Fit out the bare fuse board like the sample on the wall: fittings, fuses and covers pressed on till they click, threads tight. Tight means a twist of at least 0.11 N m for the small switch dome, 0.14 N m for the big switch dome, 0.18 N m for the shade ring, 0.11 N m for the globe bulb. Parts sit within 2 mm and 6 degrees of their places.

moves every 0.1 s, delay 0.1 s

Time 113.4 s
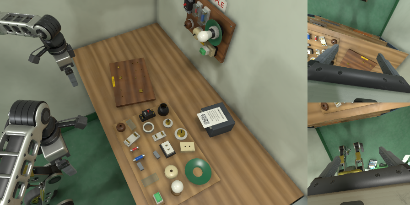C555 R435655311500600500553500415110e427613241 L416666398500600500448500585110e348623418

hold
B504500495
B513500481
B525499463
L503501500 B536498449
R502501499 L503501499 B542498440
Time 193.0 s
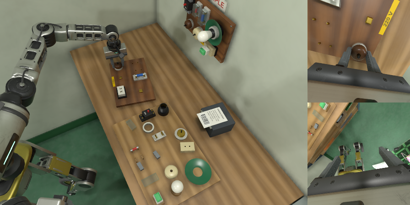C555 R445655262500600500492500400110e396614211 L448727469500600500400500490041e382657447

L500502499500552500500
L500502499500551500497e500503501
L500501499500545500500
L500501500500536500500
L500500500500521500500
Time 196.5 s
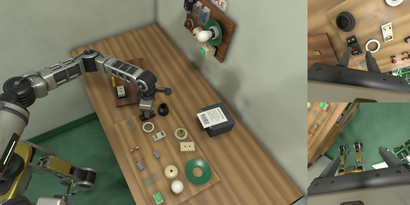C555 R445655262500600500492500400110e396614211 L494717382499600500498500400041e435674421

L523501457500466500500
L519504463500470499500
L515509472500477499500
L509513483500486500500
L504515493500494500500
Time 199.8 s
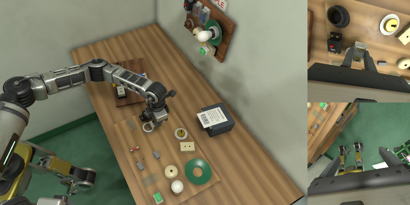C555 R445655262500600500492500400110e396614211 L500718377501600500543500410029e439675414

L486500550500503500500
L486501550500503500500
L486501550500504500500
L486502550500504500500
L486501550500503500500
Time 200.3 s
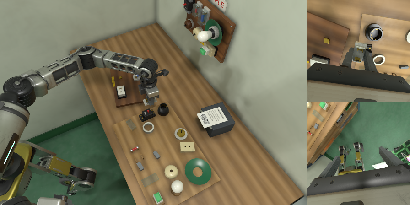C555 R445655262500600500492500400110e396614211 L492717408500600500535500406029e423672432

L486501550501503500500
L486501550501504500500
L486501550500504500500
L486501550500503500500
L486501550500503500500
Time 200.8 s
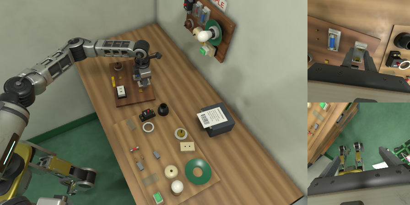C555 R445655262500600500492500400110e396614211 L484718435500600500529500404029e411669439

L487501550500504500500
L487503547501504500500
L489508539501503500500
L492512529
L495515517501501500500
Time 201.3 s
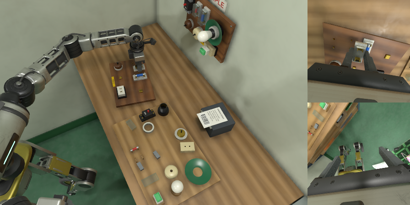C555 R445655262500600500492500400110e396614211 L477721460500600500523500403029e408668441

L498515507
L500508502
L500502500
hold
hold
L500503500
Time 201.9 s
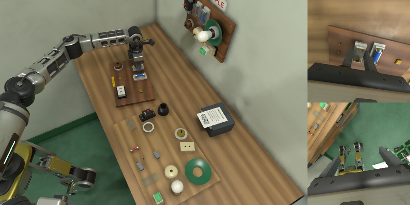C555 R445655262500600500492500400110e396614211 L476725463500600501522501402029e408669441

L500506500
L501507500
L501505500
L500504499
L499504499
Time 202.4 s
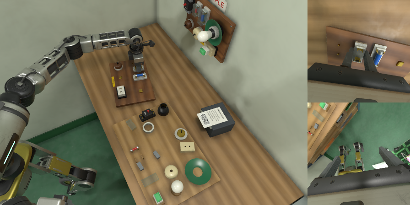C555 R445655262500600500492500400110e396614211 L477728463500600501522501403029e408670441

L500506500
L500508500
L500510500
L500512500
L500514499499500501500
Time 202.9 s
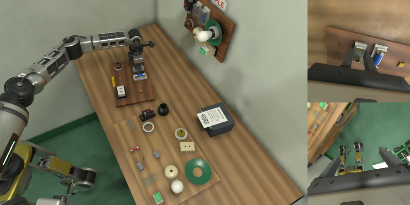C555 R445655262500600500492500400110e396614211 L477729463501600501522501403029e408670441

L500513499
hold
hold
L500508499
L500503500
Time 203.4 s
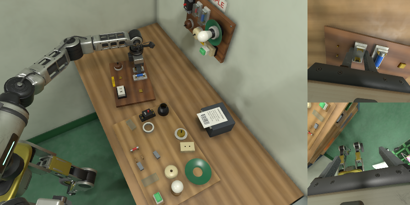C555 R445655262500600500492500400110e396614211 L477730463500600500523500403029e408671440

L500501500
L500499500
L500498500
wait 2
L500498500500500500510
L500498500500500500508
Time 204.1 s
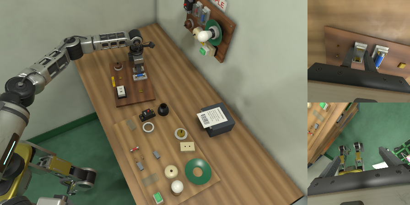C555 R445655262500600500492500400110e396614211 L477730463500600500523500403031e408670441

hold
hold
L500497499
L500488499
L500480496
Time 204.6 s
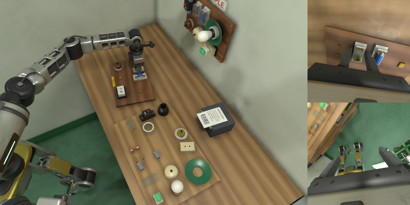C555 R445655262500600500492500400110e396614211 L477728463500600500522500403037e408670441

L500476488500499500500
L500480475500498500500
L500489461500498500500
L500496451500497500500
L500499448499497501500
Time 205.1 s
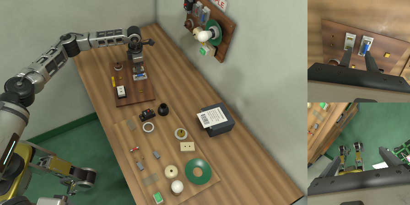C555 R445655262500600500492500400110e396614211 L477719449501600501525500403037e404667442

L500500448499497501485
L501501448499497500500e506500498
L501501449500497500500
L500500449500497500500
L500501448499497500500
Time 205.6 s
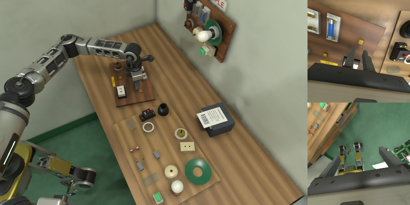C555 R445655262500600500492500400110e396614211 L477719421500600501531501405022e408669441

L500501449499496500500
L501500449499496501500
L501500449500497501500
L500500448500497500500
L500500449500497500500
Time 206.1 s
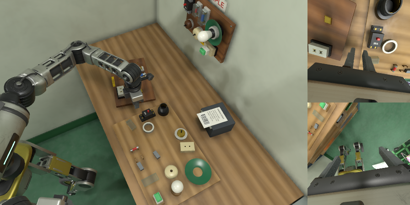C555 R445655262500600500492500400110e396614211 L477719392500600500537500407022e420673433

L501500449499497500500
L501501449499497500500e527506475
L500501449500497500500e527504473
L500500450500497500500
L500500454500497500500
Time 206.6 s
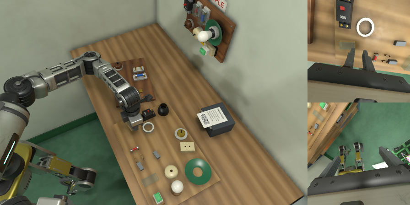C555 R445655262500600500492500400110e396614211 L477719364500600500542500409022e435677419

L500501462
L500505473499499500500
L500510486499499500500
L500510494
L500505498
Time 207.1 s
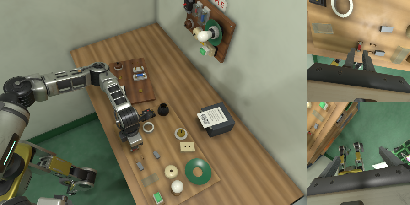C555 R445655262500600500492500400110e396614211 L477722349500600500545500411022e441680410

hold
hold
Re501495498 L500505501e499498501
L501510501500499500500
L501514500
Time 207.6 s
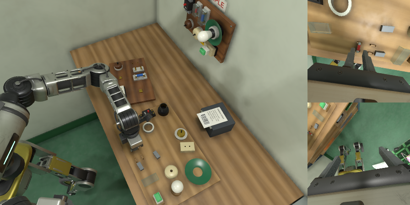C555 R445655262500600500492500400110e396612211 L477724348500600500545500411022e440679410

L500516500
L500513500
L500510500
L500507500
L500504500
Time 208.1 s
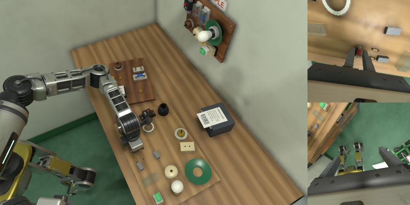C555 R445655262500600500492500400110e396613211 L477731348500600500546500411022e439682410

L500502500
hold
hold
L500500500500500500478
hold
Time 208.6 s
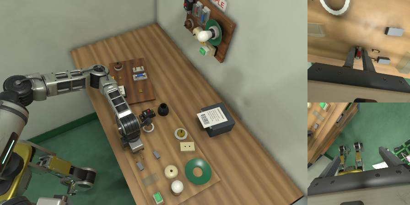C555 R445655262500600500492500400110e396613211 L477732348500600500546500411022e439682410

hold
hold
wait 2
L500491500
L500483503
L500480512
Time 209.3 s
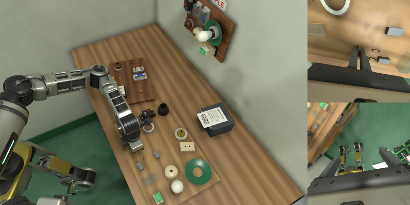C555 R445655262500600500492500400110e396613211 L477729349500600500546500411009e440681410

L500481523500501500500
L500486537500503500500
L499493546500504500500
L499497550500503501500
L500499551501503501500
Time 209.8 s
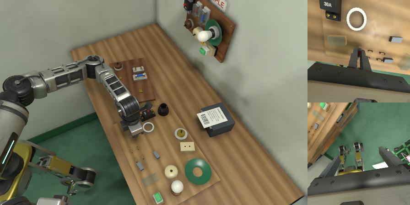C555 R445655262500600500492500400110e396613211 L477722367500600499542499409009e430676424

L501499551501503500500
L500498551500503500500
L499498551500503500500
L500498551500503500500
L500498550501503500500
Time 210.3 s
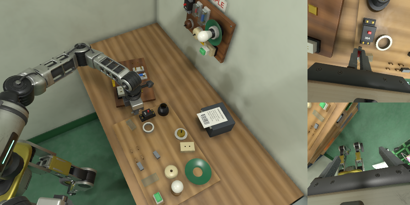C555 R445655262500600500492500400110e396613210 L477721395500600500537500407009e416671436

L500498550501503500500
L500498551500503500500
L499498551500503499500
L499498551500503499500
L500498551501503500500
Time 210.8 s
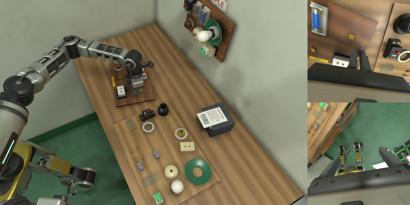C555 R445655262500600500492500400110e396613211 L477720423500600500531500405009e406667442

L500498550501503500500
L500498550501503500500
L500498550500503500500
L500499548500504500500
L500502541
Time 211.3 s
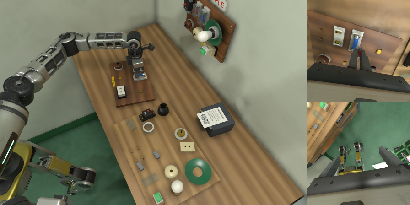C555 R445655262500600500492500400110e396613211 L477719451500600499526499403009e406666442

L500505532501502500500
L501510519
L500512509
L500508502
L500503500
